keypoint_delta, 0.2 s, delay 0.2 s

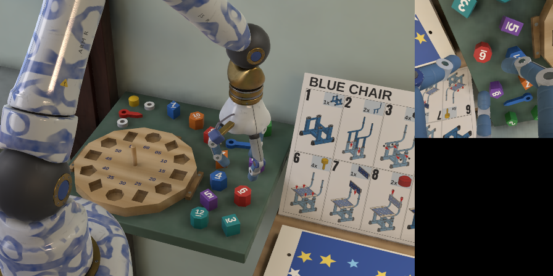R 64 831 990, 0 100 0, -40 -1 91, 55, tips 0 -40 147, 28 17 147, -29 17 147. Base. Camera 935, 0 62 79, 100 0 0

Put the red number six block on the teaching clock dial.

R500550499492500521509500481t500508499i496498499m504498499 B500500500
